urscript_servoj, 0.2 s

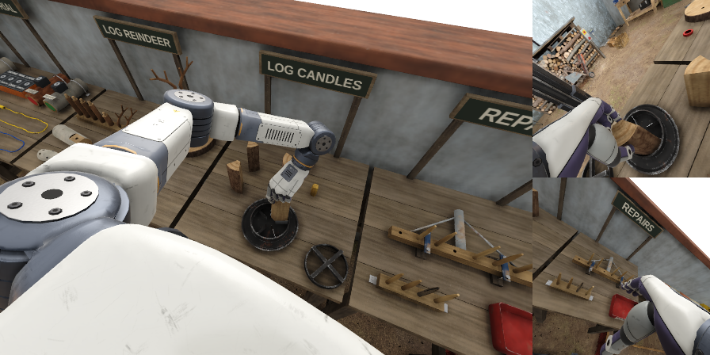R joints -24 42 29 144 45 -86 19, 356 -352 1130, 0 0 -100, 100 0 0, 96, tips 15 -12 123, 21 106 124, 4 106 125, -13 107 122, -28 104 102. L joints 63 33 -90 78 90 -103 -148, 446 227 960, -2 0 -100, 97 -25 -2, 25, tips 16 -19 124, 15 -73 125, 6 -45 63, -10 -43 56, -22 -42 51. Torso joints 901. Base. Head 35 55. Camera 109 42 1602, 47 33 -82, 57 -82 0
servoj([-0.4169, 0.7340, 0.5028, 2.5113, 0.7879, -1.5044, 0.3374]) # right
rq_move(0) # right
set_thumb([0.015, -0.012, 0.123]) # right
set_index([0.021, 0.106, 0.124]) # right
set_middle([0.004, 0.106, 0.125]) # right
set_ring([-0.013, 0.107, 0.122]) # right
set_little([-0.028, 0.104, 0.102]) # right
servoj([1.0929, 0.5798, -1.5767, 1.3557, 1.5795, -1.7959, -2.5815]) # left
rq_move(190) # left
set_thumb([0.016, -0.019, 0.124]) # left
set_index([0.015, -0.073, 0.125]) # left
set_middle([0.006, -0.045, 0.063]) # left
set_ring([-0.010, -0.043, 0.056]) # left
set_little([-0.022, -0.042, 0.051]) # left
set_torso([0.901])
set_base([0.000, 0.000, 0.0000])
set_head([0.6103, 0.9584])

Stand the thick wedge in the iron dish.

servoj([-0.4182, 0.7333, 0.5040, 2.5128, 0.7879, -1.5045, 0.3374]) # right
servoj([1.0846, 0.5731, -1.5797, 1.3403, 1.5730, -1.7889, -2.5902]) # left
rq_move(231) # left
set_thumb([0.017, -0.038, 0.121]) # left
set_index([0.017, -0.055, 0.121]) # left
set_middle([0.006, -0.045, 0.062]) # left
set_ring([-0.010, -0.043, 0.055]) # left
set_little([-0.021, -0.041, 0.052]) # left
